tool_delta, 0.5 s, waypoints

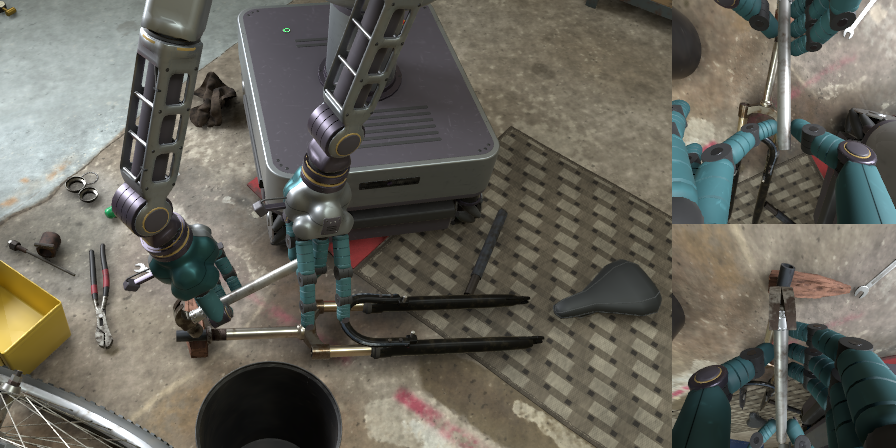R -150 1248 841, 30 94 13, -37 -1 93, 14, tips 0 -28 231, 37 16 234, 0 15 235, -37 15 234. L 9 1182 898, -14 99 -6, -36 0 93, 15, tips 0 23 231, 37 -146 220, 0 -20 233, -37 -147 220. Camera 1402, 5 76 65, 100 -7 0

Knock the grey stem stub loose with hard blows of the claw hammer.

R499500485500509500486t500518493i500491497m500488495r500492497 L498501500500510500485t500484494i500520511m500526489r500520511
